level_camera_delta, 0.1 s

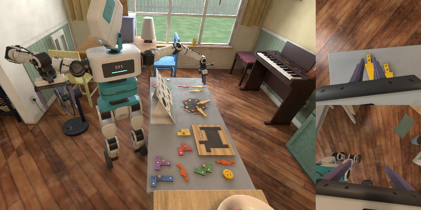R -523 597 736, 0 100 0, -90 0 -43, 128. L 498 866 1467, 26 97 2, 8 0 -100, 30. Base. Camera 917, 2 62 78, 100 -3 0

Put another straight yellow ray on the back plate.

R500500500 L500520500500500500500
